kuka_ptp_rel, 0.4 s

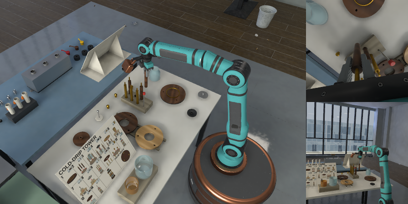R joints -5 10 88 0 81 -59, 761 60 235, 1 0 -100, -90 44 -1, 21. Base. Camera 39 1045 1340, 37 -55 -75, -82 -58 2

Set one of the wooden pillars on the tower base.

PTP_REL {A1 6.36, A2 -5.25, A3 7.81, A4 -0.08, A5 -2.93, A6 -37.17}
GRIP(9.7)
SET_base({forward -0.3, left -0.2, turn_left 0.00})
